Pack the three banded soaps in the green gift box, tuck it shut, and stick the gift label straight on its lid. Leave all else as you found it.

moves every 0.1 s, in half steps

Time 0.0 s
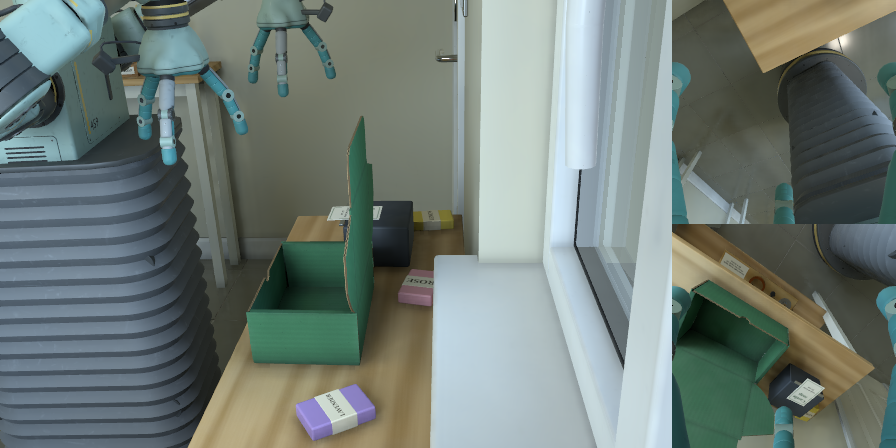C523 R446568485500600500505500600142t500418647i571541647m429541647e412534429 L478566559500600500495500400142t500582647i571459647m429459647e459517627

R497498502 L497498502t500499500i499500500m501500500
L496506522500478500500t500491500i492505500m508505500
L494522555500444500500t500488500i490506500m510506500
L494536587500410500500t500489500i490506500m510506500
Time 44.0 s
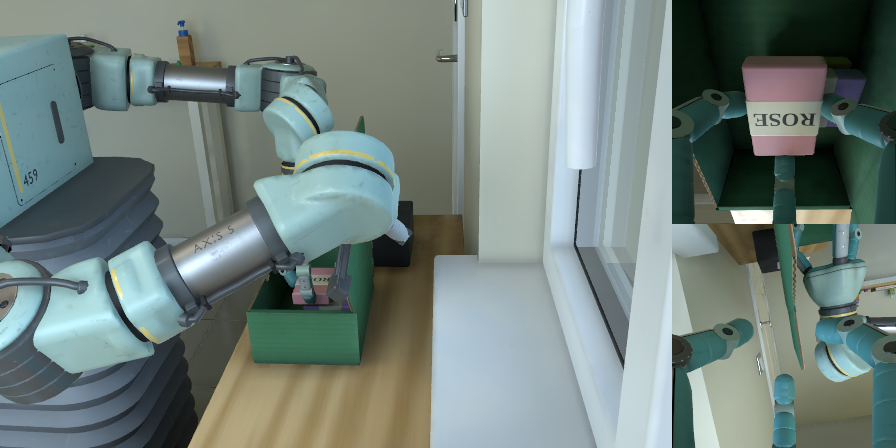C523 R505576434505540591425441530055t500465646i531518647m470518646e435573370 L487621472500600491592503539058t500538646i533482646m468483646e477567546

hold
hold
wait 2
L498498502t500494498i494505498m504503499
Lt500499500i500500501m501500500
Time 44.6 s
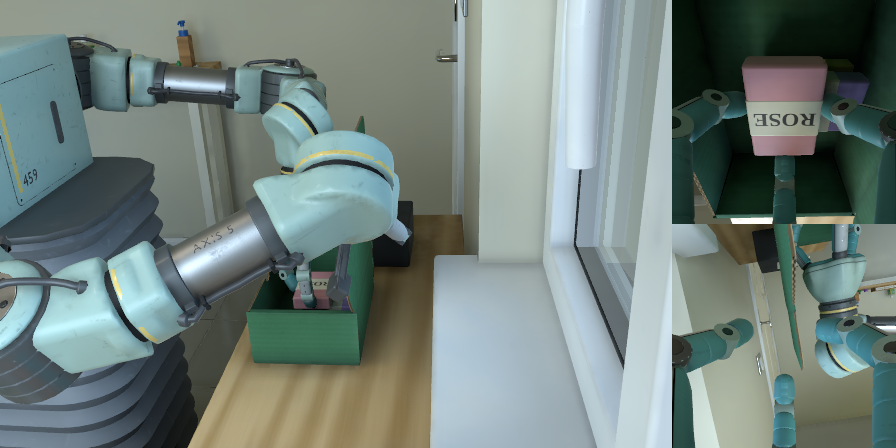C523 R505576434505540591425441530055t500465646i531518647m470518646e435573370 L487623472501600491592502539059t500538646i533482646m468483646e477568546

Lt500501500i501499500m499499500
Lt500503500i502499500m498499500
Lt500504500i503499500m496498500
Lt500506500i505497500m494497500
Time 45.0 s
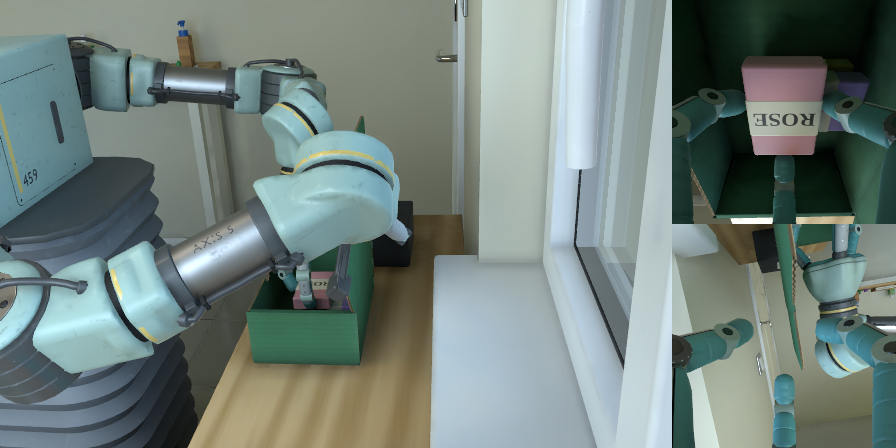C523 R505576434505540591425441530055t500465646i531518647m470518646e435573370 L487623471501600491592502539066t500542646i536480647m465481647e477568546

Lm495497500
hold
Li501499500
Lm499499500
L498494502
L498486502
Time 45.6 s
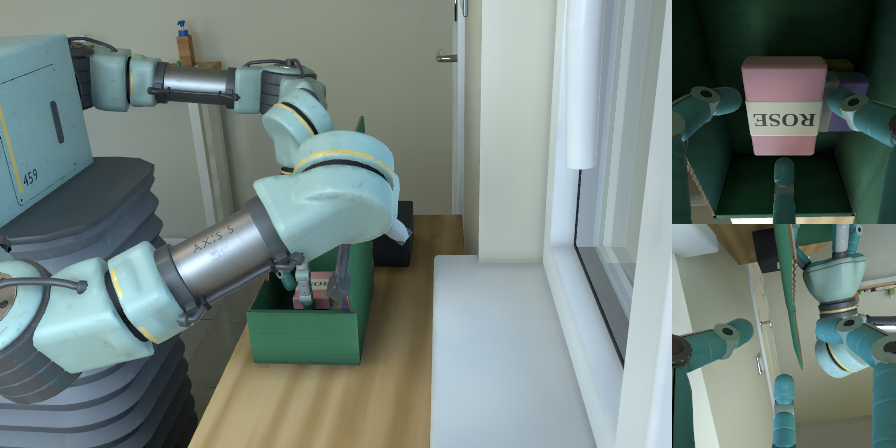C523 R505576434505540591425441530055t500465646i531518647m470518646e435573370 L487623472501600491592502539074t500545646i539478647m461478646e477568546

L498460504500498500500
L498422504500496500500
L499394514498482504500
L500386528496462506500
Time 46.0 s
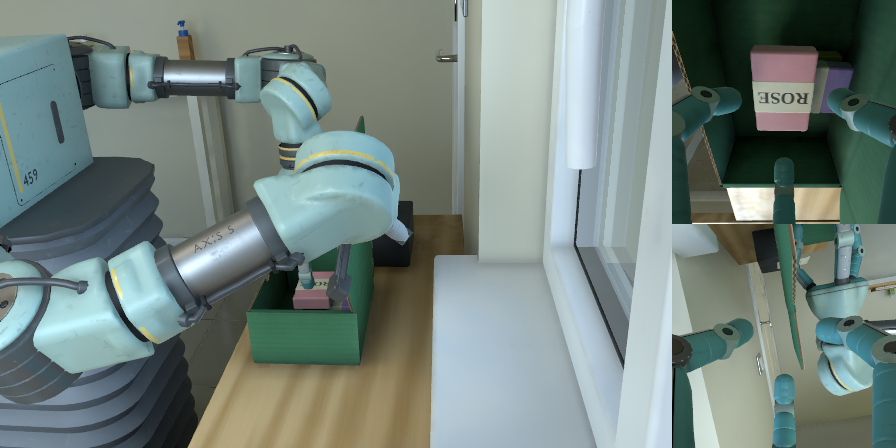C523 R505576434505540591425441530055t500465646i531518647m470518646e435573370 L487615472501600491591502541074t500545646i539478647m461478646e477563546

L503394546493440510500e498466544
L503404560491422513500
L503424558493424512500
L502450542495446510500
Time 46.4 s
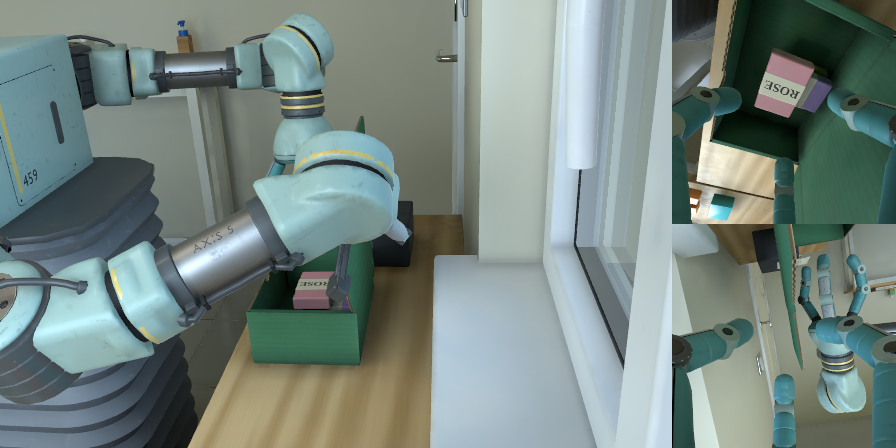C523 R505576434505540591425441530055t500465646i531518647m470518646e435573370 L488599480499599487569510572074t500545646i539478647m461478646e477558554

hold
hold
hold
hold
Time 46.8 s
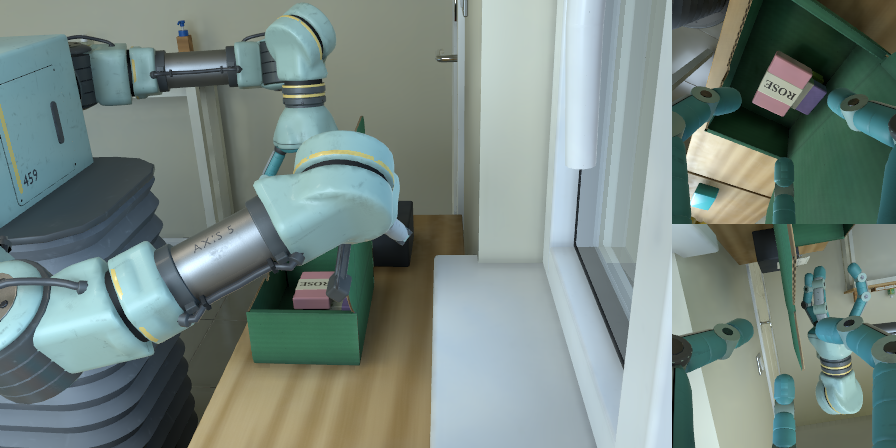C523 R505576434505540591425441530055t500465646i531518647m470518646e435573370 L488597481498599486563512577074t500545646i539478647m461478646e477557556

hold
L514460539472508500500t500495500i495502500m504502500
L532424578444518499500
R498498504 L551390615418526497500t500495500m504502500
R498496508 L557378631406530497500t500495500i496503500m504502500
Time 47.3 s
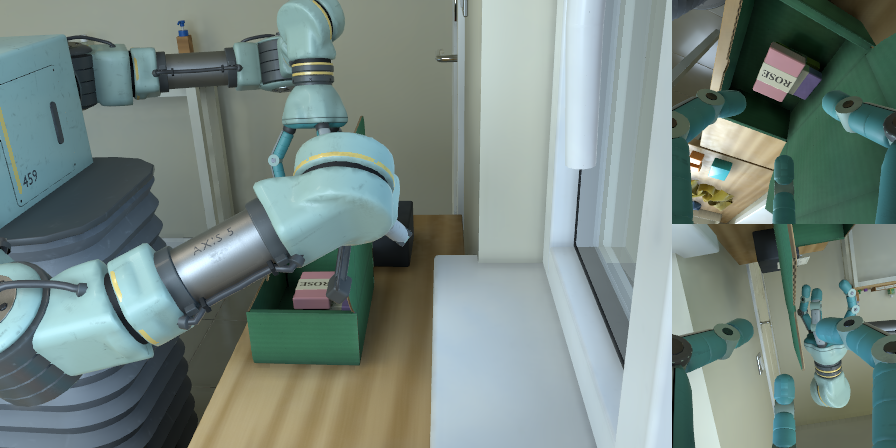C523 R505576434505540591425441530055t500465646i531518647m470518646e435573370 L491592486497596472566523572067t500541646i536479647m464479647e473561570

L563382631402530496500t500495500i496503500m504502500
R500498504 L571398616402530496500t500499500i498501500m501501500
R500498500500498500500 L591444583404528495500t500493499i491505498m509505498
L609494550408528497500t500499500i499500500m502501500
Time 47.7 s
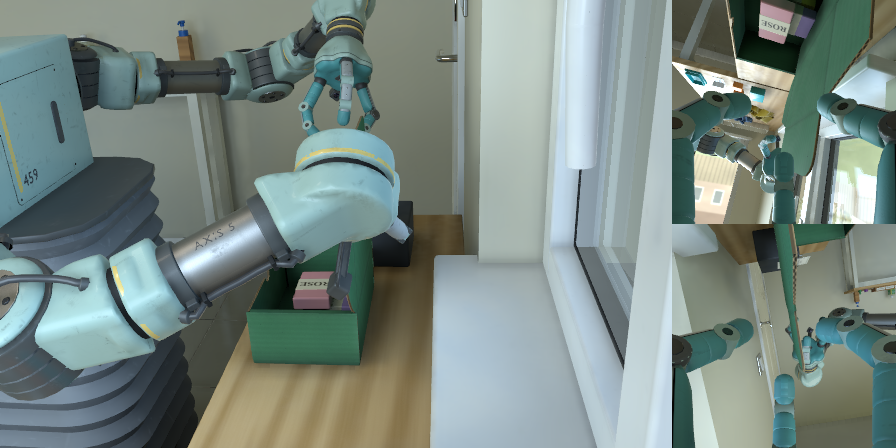C523 R505576435505541591425441530055t500465646i531518647m470518646e436573370 L500574504490571431576550541059t500537647i532482647m467481647e463569589

L595524523428520498500t500494499i493504498m507504498
L564526506454512499500t500502501i503498501m498499501
L528514500
R494496502
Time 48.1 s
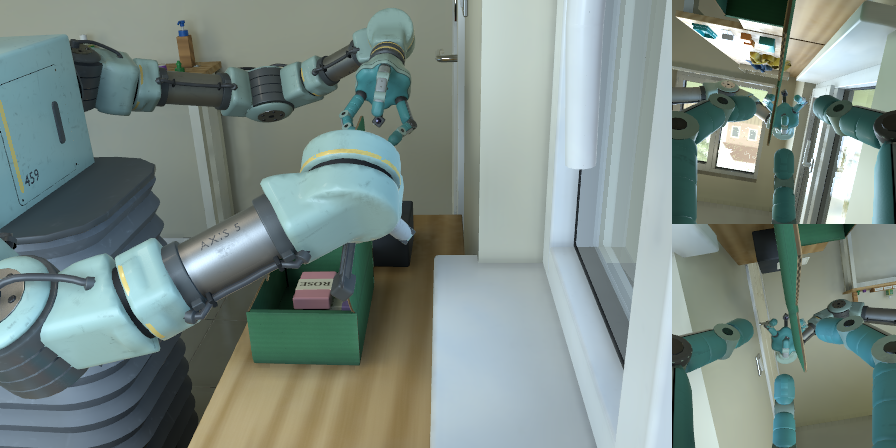C523 R506576435504541591425441530055t500465646i531518647m470518646e436573370 L514576507482541411579560512053t500535647i529483646m471483646e463577585

Lt500501500
hold
R498500502
R501506520 L495506478
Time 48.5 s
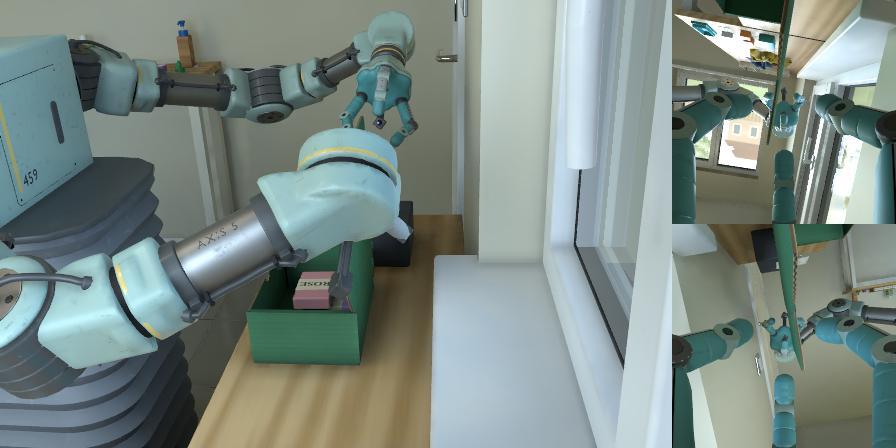C523 R505576435504541591425441530055t500465646i531518647m470518646e436573370 L514576507483541410580560511055t500536647i531482647m470482647e463578585

R503514546 L491514454e510522469
R504522568 L486522431
R504526580500502498500 L486524421500502498500
R506524578500500492500 L486522421498504494500
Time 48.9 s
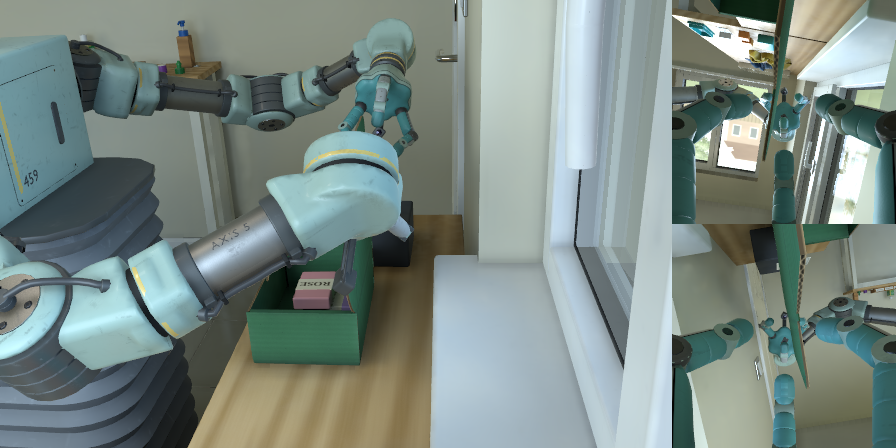C523 R506579442504541591425441530055t500465646i531518647m470518646e438576373 L513579500482541410580560511055t500536647i531482647m470482647e464581581

R506518572499496484500 L488520427497508486500
R505508554498486468500 L493510444494514472500
R504498534497478452500 L496498464489522455500
R497492518495474440500 L495490482487526441500
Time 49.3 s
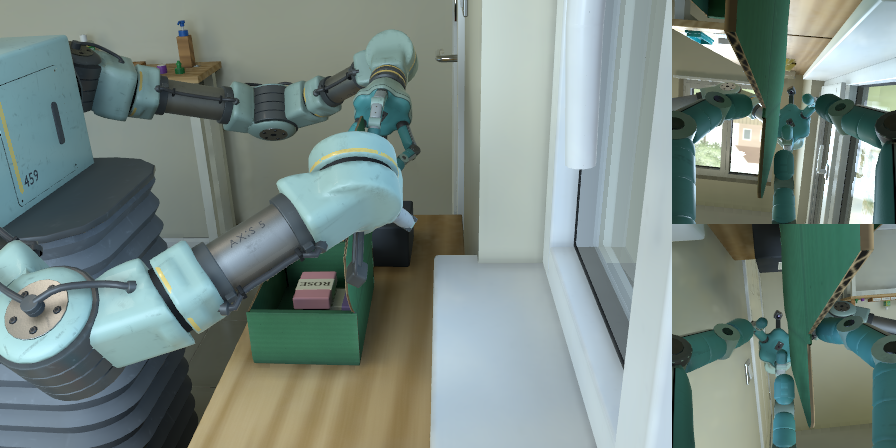C523 R507581452505541591417451526055t500465646i531518647m470518646e440579377 L512581490481541411586551505055t500536647i531482647m470482647e466584575

R489488511494476432500 L488488493486524433500
R476486507492482426500e483522489 L476488497488520427500
R466488506492486424500e469530478 L466488502488514425500
R460492506490492424500 L460490504490508424500
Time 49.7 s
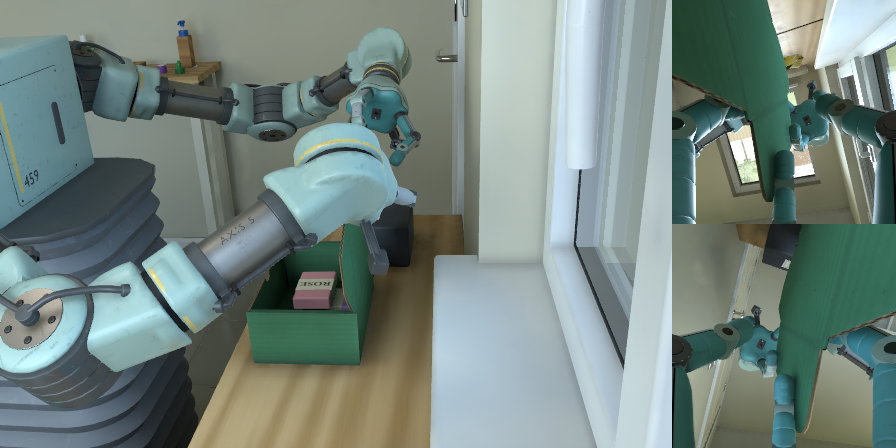C523 R506580453508541591404479518055t500465646i531519647m469518646e438581376 L511580489485541410597522493056t500536647i531482647m469483647e465585577

R458496506488496425500 L456494504490504424500
R460500506488500425500i500497499 L458498504492500422500i499502500
R460504506486502425500i500496499 L458504504494498422500m500498500e454550539
R462512508484506425500i500495499 L460512504496494422500i500503499
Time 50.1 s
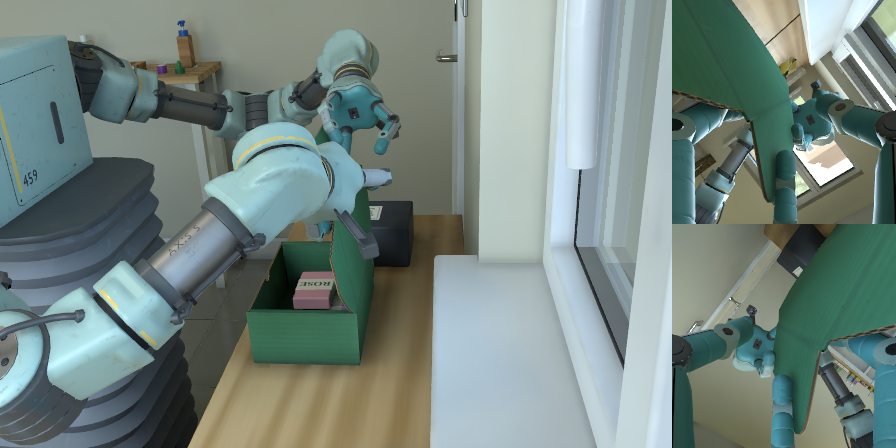C523 R500580454524540588404523516055t500465646i530521646m468517646e431586370 L504579490501540408597477491056t500536647i530480647m468484647e458591584

R464518508480510425500i501495500m501502501 L462518502498490424500i500503499
R467524510478512427500i503495500 L464524500502488424500i501503500m501497500
R468528510474510427500i504495500 L466526498504488426500i502503500m502497500
R471528512472504429500m502503500 L470528496510494425500
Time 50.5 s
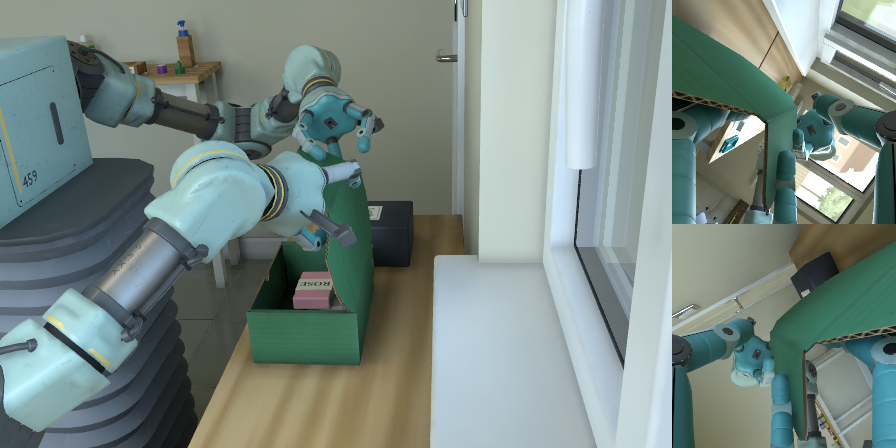C523 R495582455543536583420559516053t500465646i528518646m468516647e422592365 L500582490521536409581442496055t500536647i530483646m468484646e450598590

R475528511466498432500i505496501m502504500 L474528495514502425500
R479528513464490436500i506497501m502506500 L478528495518510427500i502501500
R483530511463486440500 L480528495520514431500i503500501m501495501
R488524507469486452500i506498501m502507500 L484524497517514445500
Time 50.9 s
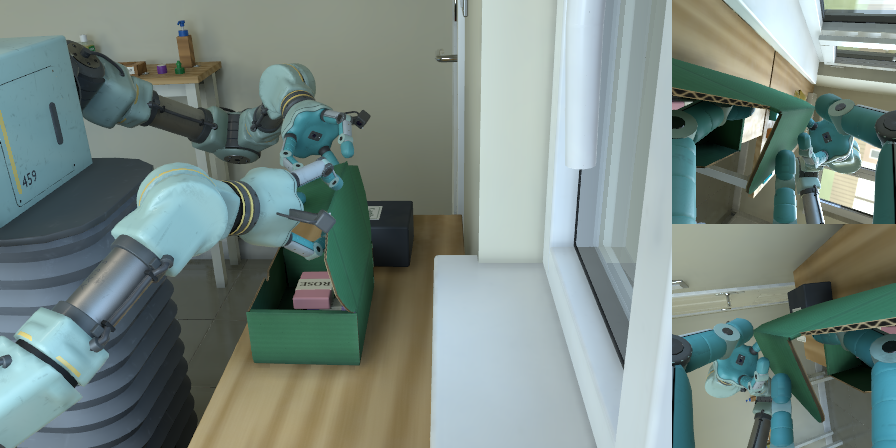C523 R492586456553533578445584502053t500465646i530515646m469516647e417594363 L496586489532533411554417488055t500536647i531484646m469483646e445601594

R492518504478490469500i505500501m501506500 L490514499512510463500i501499501
R500496494496494502500i504501501m501505500 L500492504504506500500i499498500
R507472484514496537500 L511468511496504538500
R517456473528500567500i500502500 L523454521490502571500
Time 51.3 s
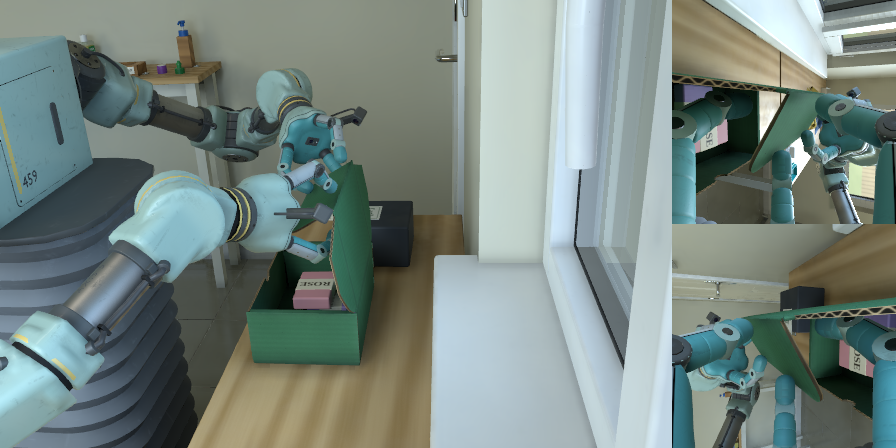C523 R492588456553533578454588493056t500465646i534515647m469519647e416593362 L496588489532533411543411482056t500536647i532483647m469480647e445600595

R524450465535502584500i497502500 L532448528487500591500m500501500
R523454453535502586500m502502500 L534454540489498593500m499502500
R523456441532502578500i497501500m502501500 L537456552491498587500
R516460421523500559500m502500500 L536460572496498564500m500502500
